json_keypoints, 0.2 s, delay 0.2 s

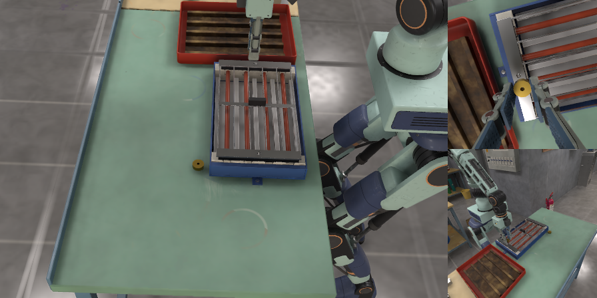R 388 -102 104, 0 0 -100, -3 100 0, 25. Base. Camera 476 982 941, -2 -66 -75, -100 -2 4
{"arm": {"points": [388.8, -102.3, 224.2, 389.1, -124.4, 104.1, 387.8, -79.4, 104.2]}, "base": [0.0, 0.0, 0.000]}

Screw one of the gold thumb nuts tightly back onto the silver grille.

{"arm": {"points": [379.3, -106.0, 209.6, 384.1, -121.7, 89.5, 375.6, -88.9, 89.6]}, "base": [-0.1, 0.1, 0.000]}
